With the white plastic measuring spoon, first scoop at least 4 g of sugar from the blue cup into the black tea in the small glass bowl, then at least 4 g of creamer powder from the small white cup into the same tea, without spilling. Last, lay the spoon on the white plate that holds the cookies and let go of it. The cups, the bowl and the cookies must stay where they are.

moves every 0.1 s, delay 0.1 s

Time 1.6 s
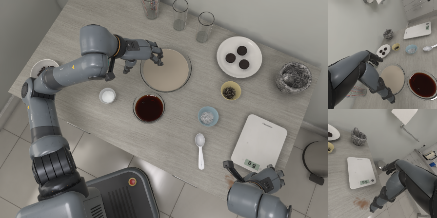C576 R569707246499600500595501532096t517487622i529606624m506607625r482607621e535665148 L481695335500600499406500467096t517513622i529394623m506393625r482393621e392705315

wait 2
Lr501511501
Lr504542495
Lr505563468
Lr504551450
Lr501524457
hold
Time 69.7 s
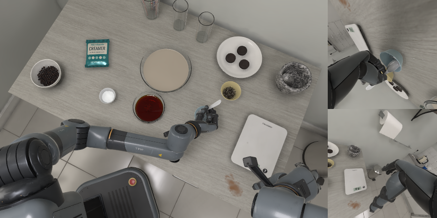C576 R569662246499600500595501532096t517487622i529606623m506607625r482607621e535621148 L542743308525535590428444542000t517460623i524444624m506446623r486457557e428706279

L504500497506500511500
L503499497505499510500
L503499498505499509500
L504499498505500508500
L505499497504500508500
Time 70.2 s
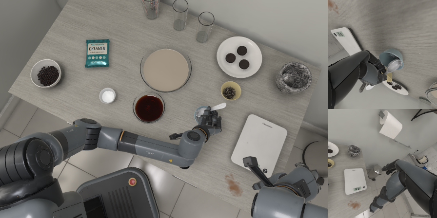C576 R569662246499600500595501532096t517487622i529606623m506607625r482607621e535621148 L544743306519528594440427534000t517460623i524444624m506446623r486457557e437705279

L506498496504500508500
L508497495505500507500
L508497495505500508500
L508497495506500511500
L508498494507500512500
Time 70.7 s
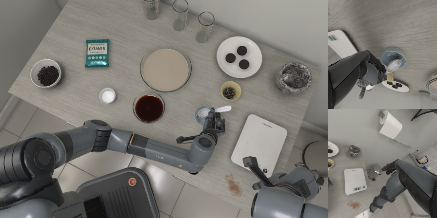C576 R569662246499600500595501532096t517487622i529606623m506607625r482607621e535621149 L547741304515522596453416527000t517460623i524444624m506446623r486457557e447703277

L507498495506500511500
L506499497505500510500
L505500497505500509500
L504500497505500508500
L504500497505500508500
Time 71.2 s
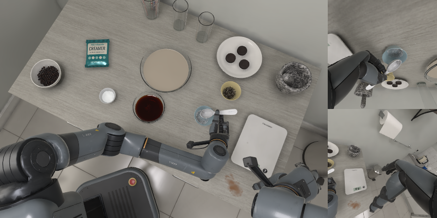C576 R569662246499600500595501532096t517487622i529606623m506607625r482607621e535621148 L551740302512514598471406516000t517460623i524444624m506446623r486457557e457700273

L504500497505500509500e517491498
L504500497505500509500e518489501
L503500499505499508500
L502500499
L501500499500500501500
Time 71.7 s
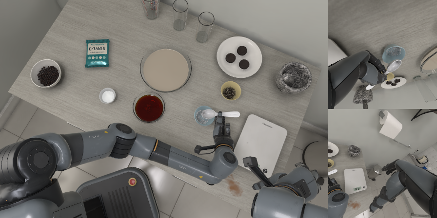C576 R570662246499600500595501532096t517487622i529606623m506607625r482607621e535620148 L553740301509506599486401507000t517460623i524444624m506446623r486457557e465696272

hold
hold
hold
hold
hold
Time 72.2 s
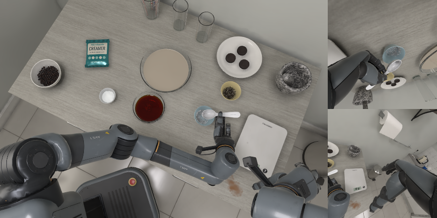C576 R569662246499600500595501532096t517487622i529606623m506607625r482607621e535620148 L553740301510506599486401508000t517460623i524444624m506446623r486457557e465696272

hold
L486488505500496500500
L472477509500492500500
L463480512500491498500
L458488512499491497500
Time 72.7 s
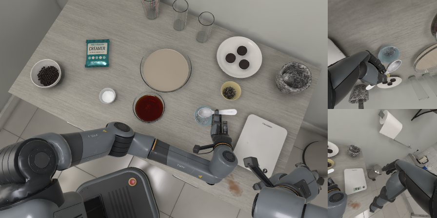C576 R570662246499600500595501532096t517487622i529606623m506607625r482607621e535621148 L545734303503507600485401507000t517460623i524444624m506446623r486457557e458699276

L456493512499491496500
L456495512499491495500
L455497512498491493500
L455497512498491491500
L457497511497492489500
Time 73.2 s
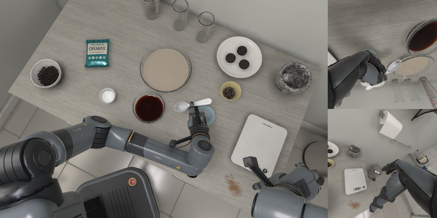C576 R570662246499600500595501532096t517487622i529606623m506607625r482607621e535621148 L520732310488511599473404508000t517460623i524444624m506446623r486457557e436704281

L459496511497492487500
L464496510497493485500
L471496508497494483500
L478495505498495482500
L484496504497497482500
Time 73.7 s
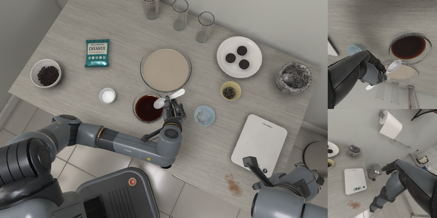C576 R569662246499600500595501532096t517487622i529606623m506607625r482607621e535621148 L500730315480523595446416509000t517460623i524444624m506446623r486457557e412704281

L486496504496498483500
L486497504495499483500
L486498504494500483500
L486499504493500483500
L487499505493499483500
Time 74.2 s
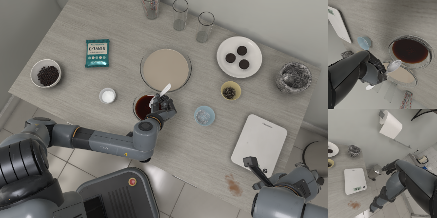C576 R569662246499600500595501532096t517487622i529606623m506607625r482607621e535621148 L493729317488537592421440514000t517460623i524444624m506446623r486457557e393700278

L487500505494499483500
L488500504494499483500
L488501504494498483500
L488502505494498483500
L489502505494498483500
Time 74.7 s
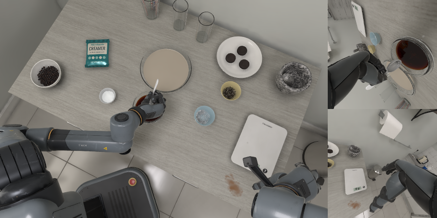C576 R569662246499600500595501532096t517487622i529606623m506607625r482607621e535621148 L486729319499551586406471516000t517460623i524444624m506446623r486457557e377693269

L489502504494498483500
L489503504495497483500
L489503503495497482500
L489503503495497482500
L489504503495497483500
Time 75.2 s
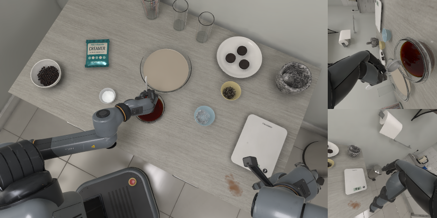C576 R569662246499600500595501532096t517487622i529606623m506607625r482607621e535620148 L481731321513558580401505513000t517460623i524444624m506446623r486457557e371691250

L490504503495497484500
L493503502497498490500
hold
hold
hold
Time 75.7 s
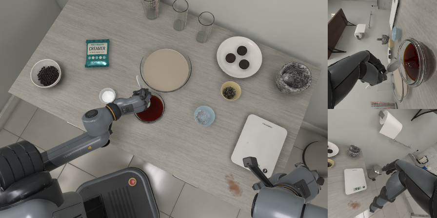C576 R569662246499600500595501532096t517487622i529606623m506607625r482607621e535620148 L477732322522559577403524508000t517460623i524444624m506446623r486457557e374692238

hold
hold
hold
hold
hold
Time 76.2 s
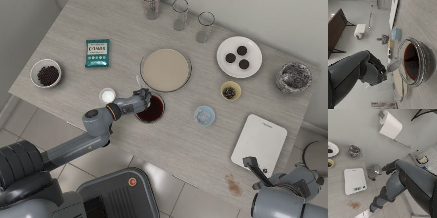C576 R569662246499600500595501532096t517487622i529606623m506607625r482607621e535620148 L478732322521559578403524508000t517460623i524444624m506446623r486457557e374692238

L515490500497496505500
L530482499494493509500
L540484497494492510500
L545490495496491509500
L548494493498491508500
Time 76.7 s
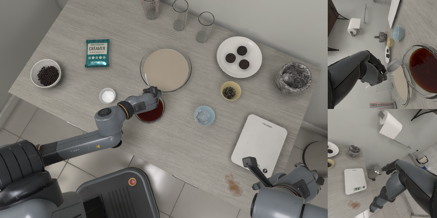C576 R569662246499600500595500532096t517487622i529606623m506607625r482607621e535620148 L491727321506566575401513497000t517460623i524444624m506446623r486457557e384701257

L549496491500492507500
L549497490502492507500e562519515
L548499490503491506500e560512519
L548501490505491505500e559505520
L548503489506491505500e560500517
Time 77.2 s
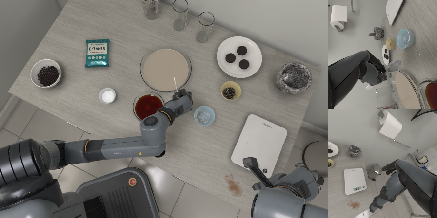C576 R569662246499600500595500532096t517487622i529606623m506607625r482607621e535620148 L517726317485564576402500481000t517460623i524444624m506446623r486457557e418710266

L547505487508490505500e560495515
L544508486510490506500e558491511
L535511487512491506500e550488507
L524513489512493504500e539488504
L511508494507496502500e521492502
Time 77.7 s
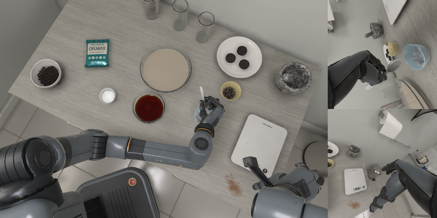C576 R570662246499600500595501532096t517487622i529606623m506607625r482607621e535620148 L539729310464546582407495462000t517460623i524444624m506446623r486457557e447705271

L503503498502499501500
hold
hold
L500516501500500498500
L501532502500501497500
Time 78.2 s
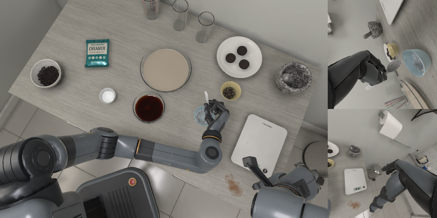C576 R569662246499600500595500532096t517487622i529606623m506607625r482607621e535620148 L541731309462542583408496460000t517460623i524444624m506446623r486457557e449704271

L501530502e501500504
L501519501e504497508
L504509502e506496505
L507503503e508496501
L508501503e509497500
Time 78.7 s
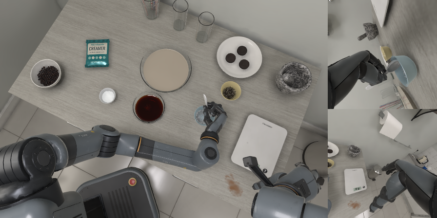C576 R569662246499600500595500532096t517487622i529606623m506607625r482607621e535620148 L542743310464542583408498461000t517460623i524444624m506446623r486457557e452703273

L508500503
L504502501499500500500
L499503499499500501500
L498503499499500503500
L498502499498500504500
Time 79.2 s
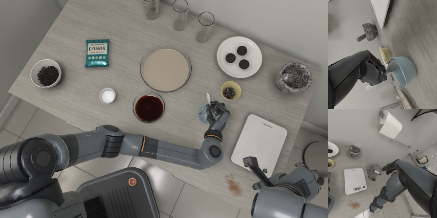C576 R570662246499600500595501532096t517487622i529606623m506607625r482607621e535621148 L544744311463543583408496461000t517460623i524444624m506446623r486457557e454702273

L497501498498500505500
L496501498497500506500
L495501498497500506500
L493500498498500506500
L492500498498500506500
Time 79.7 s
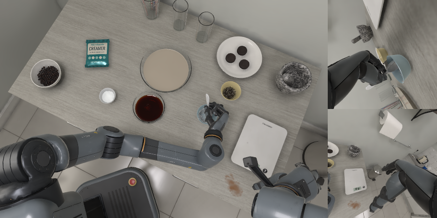C576 R570662246499600500595501532096t517487622i529606623m506607625r482607621e535621148 L542745310459542581409485461000t517460623i524444624m506446623r486457557e453702272

L493499497498500505500
L494499497498499504500
L494499497498499504500e499499504
L495499498498500504500e500498507
L496498499498500505500e501498506
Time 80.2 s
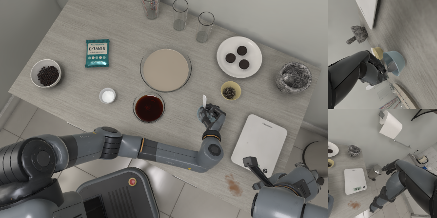C576 R570662246499600500595501532096t517487622i529606623m506607625r482607621e535620148 L538744308455541579411475462000t517460623i524444624m506446623r486457557e452702273

L498498499498500506500
L500498500497500508500
L502498500496500510500
L503498500495500512500
L504498501494500513500
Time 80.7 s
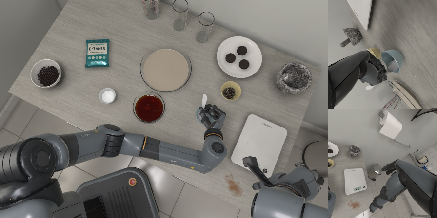C576 R569662246499600500595501532096t517487622i529606623m506607625r482607621e535621148 L538743308449539577416460464000t517460623i524444624m506446623r486457557e457701273

L504498502494499512500
L504498502495499511500
L504498501496500511500
L504498501496502511500
L504499500495504510500
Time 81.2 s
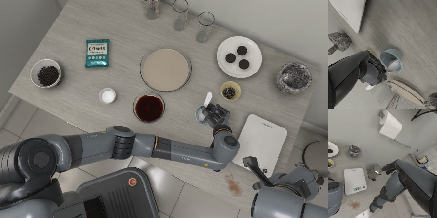C576 R570662246499600500595501532096t517487622i529606623m506607625r482607621e535621148 L540742309440533573428439468000t517460623i524444624m506446623r486457557e466696271

L505499499496506509500
L505498499497508509500
L508498498497510509500
L509499498497511509500
L509498497498511508500
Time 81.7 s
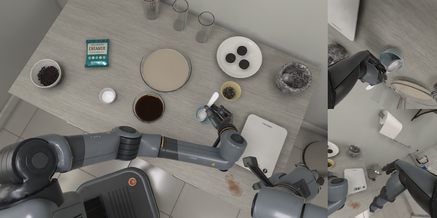C576 R569662246499600500595501532096t517487622i529606623m506607625r482607621e535621148 L543742309446528579437425483000t517460623i524444624m506446623r486457557e470693270

L507498497499510506500
L505499498499509504500
L505499498499509504500
L505498497500509506500
L505498496500509508500
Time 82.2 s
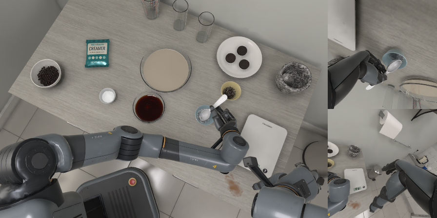C576 R569662246499600500595501532096t517487622i529606623m506607625r482607621e535621148 L547741308459524588443418496000t517460623i524444624m506446623r486457557e470693270

L506499495500510508500
L506499495500510508500
L505499496501510509500
L505500495501510509500
L505500494501510510500
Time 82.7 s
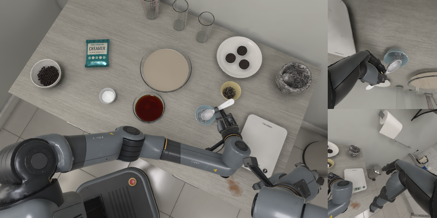C576 R569662246499600500595501532096t517487622i529606623m506607625r482607621e535621148 L551740306473517595458409504000t517460623i524444624m506446623r486457557e472692269

L504500495502510510500
L504500495503511510500
L503500494503511510500
L502500494503510509500
L502500494503509509500
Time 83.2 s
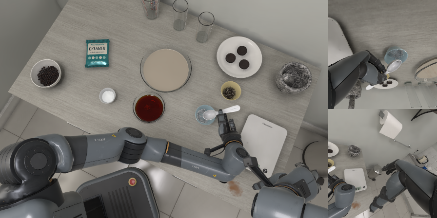C576 R570662246499600500595501532096t517487622i529606623m506607625r482607621e535621148 L554740303490509599477403507000t517460623i524444624m506446623r486457557e473691268

L502500496502506506500
L501500499
hold
hold
hold
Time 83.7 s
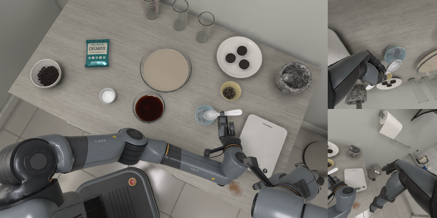C576 R570662246499600500595501532096t517487622i529606623m506607625r482607621e535621148 L555740301496507600484401506000t517460623i524444624m506446623r486457557e473691268

hold
hold
hold
L500499500500500499500
L502498503497498493500
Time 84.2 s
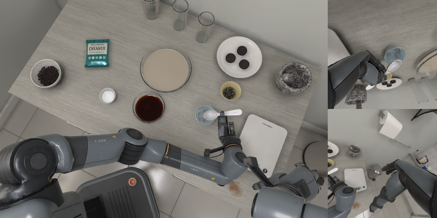C576 R570662246499600500595501532096t517487622i529606623m506607625r482607621e535621148 L555740301496507600484401506000t517460623i524444624m506446623r486457557e473691268

L504496507495496486500
L504495508494496483500
L501496506494496483500
L499496505494496483500
L498497504495496483500
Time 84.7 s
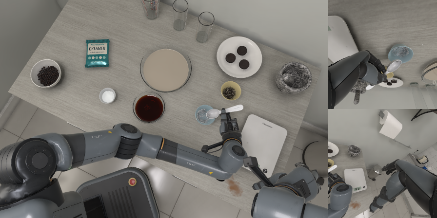C576 R570662246499600500595501532096t517487622i529606623m506607625r482607621e535621148 L556738304493518598458410513000t517460623i524444624m506446623r486457557e466695274

L496498504495497483500
L495498503495497483500
L495498504495496483500
L495499503496496483500
L494501503496496483500
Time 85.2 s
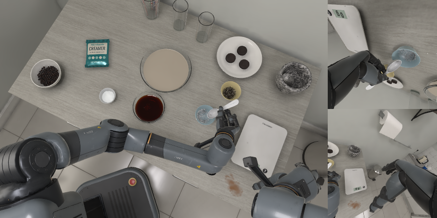C576 R569662246499600500595501532096t517487622i529606623m506607625r482607621e535621148 L554738306494530595430431517000t517460623i524444624m506446623r486457557e455700278

L493502503496496483500
L492503503497497483500
L491504503497498483500
L491505502497499482500
L491505502497500482500
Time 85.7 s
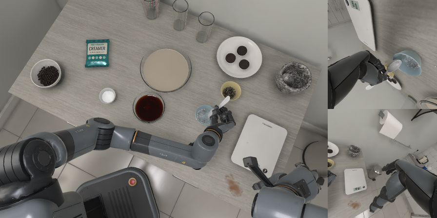C576 R569662246499600500595501532096t517487622i529606623m506607625r482607621e535621148 L550739307500538592411459517000t517460623i524444624m506446623r486457557e442704279

L491506502497500482500
L491507502497500484500
L494505501498500490500
hold
hold
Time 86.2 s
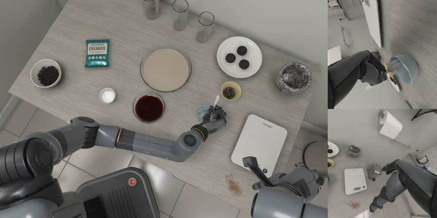C576 R569662246499600500595501532096t517487622i529606623m506607625r482607621e535621148 L546742308510542590403484518000t517460623i524444624m506446623r486457557e432705280

hold
L503501500500500498500
L506501499500500497500
L508500498500500498500
L507500498
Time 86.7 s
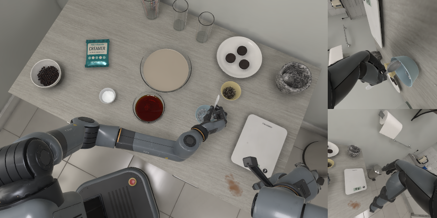C576 R569662246499600500595501532096t517487622i529606623m506607625r482607621e535621148 L548742308511541590402487518000t517460623i524444624m506446623r486457557e434705280

L502502496
L497503494
L494503494e495500502
L493501495500500501500
L493500497500500502500
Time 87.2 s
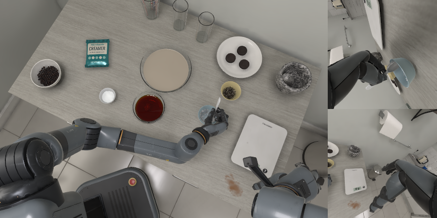C576 R569662246499600500595501532096t517487622i529606623m506607625r482607621e535621148 L548744305511541590402487518000t517460623i524444624m506446623r486457557e433705280

L492501498500500503500
L492501500501500503500
L493500502501500502500
L494500504500500502500
L494500506500500502500
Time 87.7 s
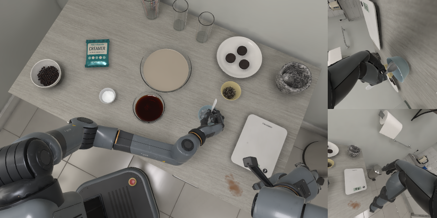C576 R569662246499600500595501532096t517487622i529606623m506607625r482607621e535621148 L544744305509541591403482518000t517460623i524444624m506446623r486457557e430706280

L495500506501500502500
L497500506501500503500
L497500504500500503500
L497499503500500504500
L497499502501500505500
